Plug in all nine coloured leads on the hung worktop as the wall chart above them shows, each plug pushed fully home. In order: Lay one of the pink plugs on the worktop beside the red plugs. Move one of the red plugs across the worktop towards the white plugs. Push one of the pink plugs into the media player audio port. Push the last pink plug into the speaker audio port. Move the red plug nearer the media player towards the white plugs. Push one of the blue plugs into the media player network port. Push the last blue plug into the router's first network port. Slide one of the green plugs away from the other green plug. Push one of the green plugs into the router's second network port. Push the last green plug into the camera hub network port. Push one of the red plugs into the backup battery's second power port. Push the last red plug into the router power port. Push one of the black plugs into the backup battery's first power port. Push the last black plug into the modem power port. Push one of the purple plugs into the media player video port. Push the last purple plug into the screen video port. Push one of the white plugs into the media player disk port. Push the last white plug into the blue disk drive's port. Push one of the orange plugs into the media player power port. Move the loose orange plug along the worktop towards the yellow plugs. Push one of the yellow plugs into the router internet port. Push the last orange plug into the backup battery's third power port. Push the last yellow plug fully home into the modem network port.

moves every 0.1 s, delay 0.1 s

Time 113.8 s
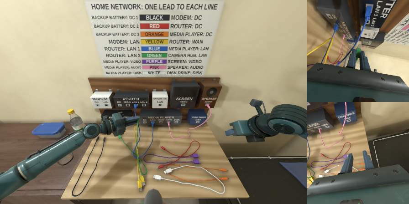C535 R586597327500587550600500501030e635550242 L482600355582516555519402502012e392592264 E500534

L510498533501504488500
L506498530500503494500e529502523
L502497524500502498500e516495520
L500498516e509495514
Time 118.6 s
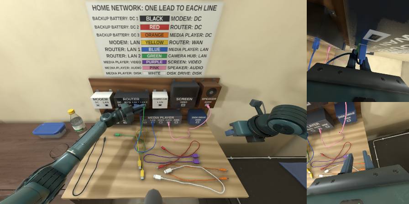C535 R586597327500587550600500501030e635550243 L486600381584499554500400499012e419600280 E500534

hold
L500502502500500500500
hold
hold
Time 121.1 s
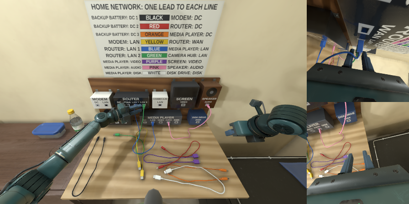C535 R586597327500587550600500501030e635550242 L481600375582509556511401500024e408597275 E500534

L490501471499496518500
L489504470498495516500
L489504472498494513500
L490504474498492511500e486496483
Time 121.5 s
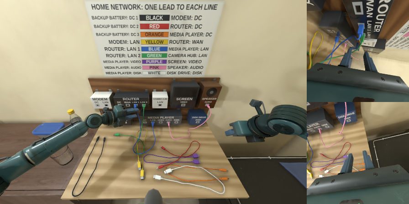C535 R586597327500587550600500501030e635550242 L477599363574530560536407503036e389582271 E500534

L489505475498491512500e493508480
L487507474498489513500e495511480
L485508474497488514500
L485509475496487514500
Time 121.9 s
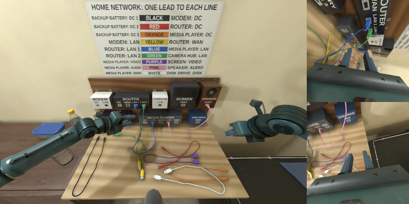C535 R586597327500587550600500501030e635550242 L473601353562542566549413509036e385583263 E500534

L484510478495487514500
L484511480495488514500
L484512481494488514500
L485513482493488513500
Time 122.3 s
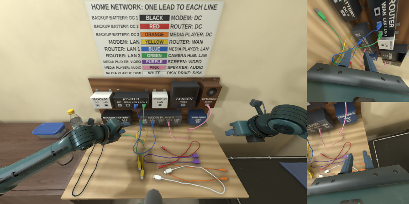C535 R586597327500587550600500501030e635550242 L466605342537558573563427526036e385585259 E500534

L485513484492488512500
L485514486492488512500
L485515488491488512500
L485515489491488512500
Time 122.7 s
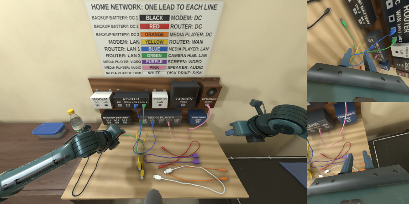C535 R586597327500587550600500501030e635550242 L460610334513570570569443545036e388588261 E500534

L485516491490488512500
L485516494490488511500
L485518498490487510500
L485518501489488510500
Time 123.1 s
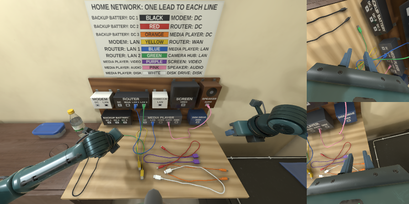C535 R586597327500587550600500501030e635550242 L453617331489579560567462564036e394592266 E500534

L486520509488488509500
L486522519488489508471
L487523531490490507500
L488523541491492507500e525495526
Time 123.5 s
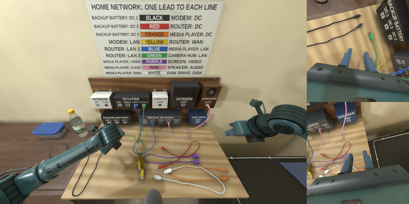C535 R586597327500587550600500501030e635550242 L447626334469585542558482579036e401594273 E500534

L491521546492494505500e527492529
L493519548493495503500
L495517546496496502500
L497514543498498501523
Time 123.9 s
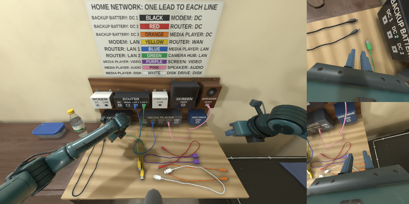C535 R586597327500587550600500501030e635550242 L442635353458587527550498587013e413592284 E500534

L499510534
L499505523
L500502513
hold
